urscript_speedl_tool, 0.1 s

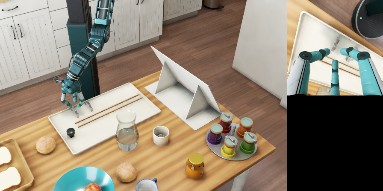R -345 1077 1203, 0 100 0, 82 0 57, 30, tips 0 -23 152, 21 12 152, -20 12 153. Base. Camera 1155, 0 65 76, 100 0 0

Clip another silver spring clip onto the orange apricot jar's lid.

speedl(in_tool([0.000, 0.000, 0.000, 0.00, 0.00, 0.00]), a=5)
rq_move(202)
set_thumb([0.000, 0.000, 0.000])
set_index([0.000, 0.000, 0.000])
set_middle([0.000, 0.000, 0.000])
set_base([0.000, 0.000, 0.00])
